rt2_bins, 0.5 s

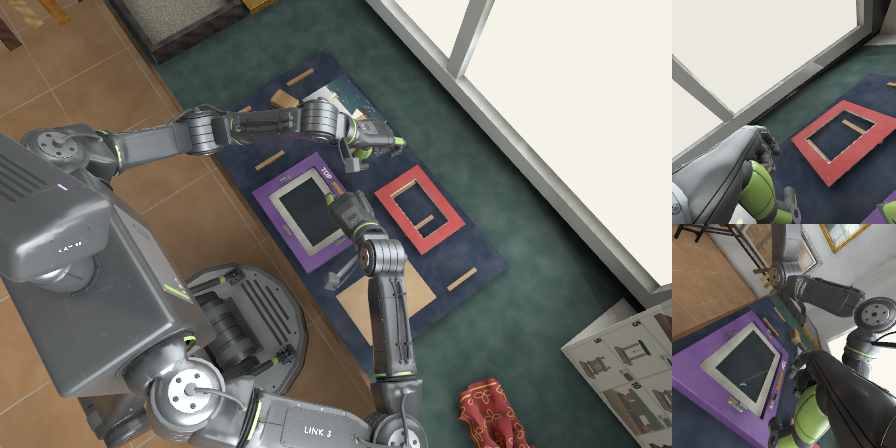R 441 -63 88, 25 20 -95, -4 98 20, 39, tips 15 10 114, 15 84 115, 6 44 74, -10 40 66, -21 39 60. L 572 -1 90, 2 -18 -98, -98 20 -6, 30, tips 16 -16 107, 16 -78 108, 6 -44 74, -10 -40 66, -21 -39 59. Base. Camera 238 -318 1042, 17 25 -95, 81 -58 -1

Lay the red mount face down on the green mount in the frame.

0 128 128 128 128 128 128 151 128 128 128 128 128 128 128 128 128 128 128 128 128 128 128 135 110 138 119 127 157 174 128 128 128 128 128 128 128 128 128 128 128 128 128 128 128 128 128 128
